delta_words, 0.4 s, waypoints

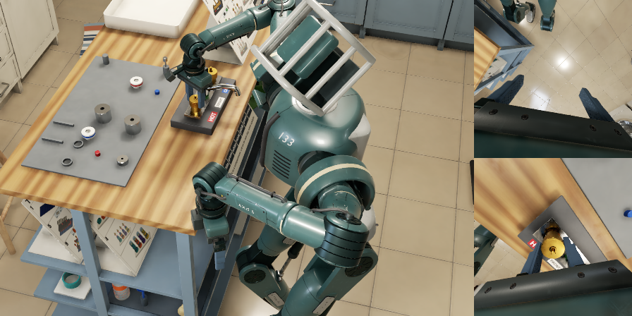R -130 1399 1642, 0 100 0, -72 0 70, 40. L -53 1228 945, 0 100 0, 25 0 -97, 110. Base. Camera 1485, 0 71 70, 100 0 0

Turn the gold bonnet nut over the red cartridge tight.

R left 1 cw 51 close 10 L right 0 tipaway 0 B500500500
